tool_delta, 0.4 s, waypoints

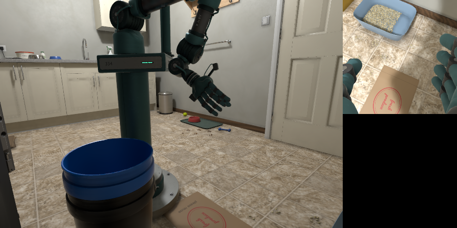R 202 130 729, 69 59 -43, -47 -9 -88, 101, tips 0 -62 145, 35 56 147, 12 56 147, -12 56 147, -35 56 147. Camera 724, 0 22 98, 100 2 0

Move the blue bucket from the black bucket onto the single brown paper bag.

R496591491482487510481t500510499i500489500m500489500r500489500l500489500
